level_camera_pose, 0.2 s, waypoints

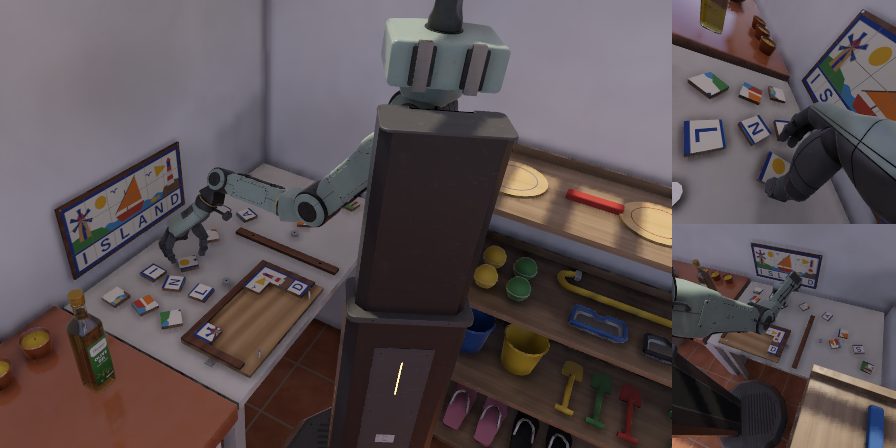R -369 1086 1284, 0 100 0, -93 0 -38, 66, tips 20 13 149, 31 99 150, 8 99 150, -13 49 80. Base. Camera 1145, 5 59 81, 100 -8 0
R408771571500600500407500462066t500500500i500500500m500500500r500500500 B500500500

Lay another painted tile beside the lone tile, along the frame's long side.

R406773574500600500409500459067
